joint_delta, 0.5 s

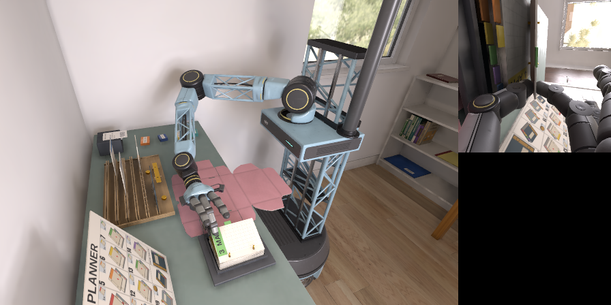R joints 42 91 67 116 1 19 -106, 571 369 81, -10 96 -26, 2 26 96, 0, tips 0 -12 176, 30 94 177, 0 9 178, -30 94 176. Torso joints 505. Base. Camera 728 865 717, -31 -78 -55, -94 35 3

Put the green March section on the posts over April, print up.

R510502495535493478498500t500502499i500517491m500496498r500516491 B500500500
